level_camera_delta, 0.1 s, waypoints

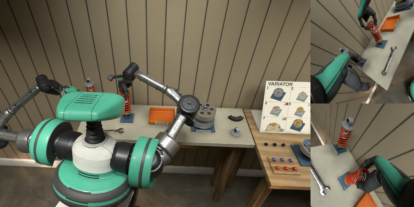R -170 796 987, 0 100 -9, -43 8 90, 35, tips 15 21 124, 23 70 125, 6 72 125, -10 43 56, -22 41 51. L -417 783 879, 1 100 0, -56 0 -83, 70, tips 15 -5 125, 24 -89 125, 6 -90 125, -10 -40 66, -22 -39 59. Base. Camera 1812, 0 66 75, 100 -1 0

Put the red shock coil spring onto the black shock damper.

R500506500501500500485t502514497i499493499m500491498r500499500l500500500 L500500500500500500501t500500500i500500500m500500500r500500500l500500500 B500500500
